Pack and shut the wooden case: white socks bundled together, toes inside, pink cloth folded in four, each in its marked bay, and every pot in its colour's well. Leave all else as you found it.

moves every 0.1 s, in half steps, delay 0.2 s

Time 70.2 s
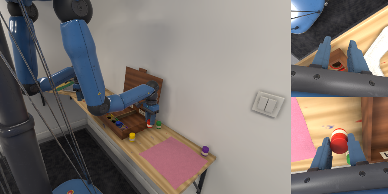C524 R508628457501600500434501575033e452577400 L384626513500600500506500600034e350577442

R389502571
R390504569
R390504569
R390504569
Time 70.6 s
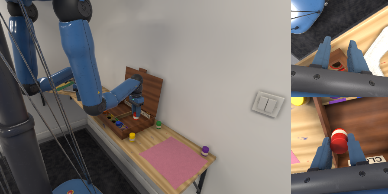C524 R485627473501600500434501575033e448577402 L384626513500600500506500600034e350577442

R390504569
R389502571
R389502571
R388502569
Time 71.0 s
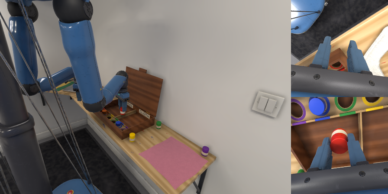C524 R461627488501600500434501575033e446576410 L384626513500600500506500600034e350577442

R390504569
R391504570
R392504568
R400520561
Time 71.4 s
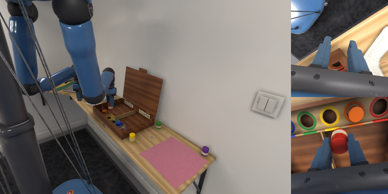C524 R436627503501600499434501575033e441572424 L384626513500600500506500600034e350577442

R418538551
R451548531
R481546513
R496530501
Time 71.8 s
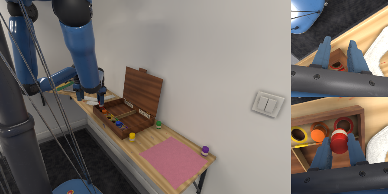C524 R419634514501600499434501575033e434565437 L384626514500600500506500600034e350577442

R499512498501500502500
hold
R500502500
R500504500
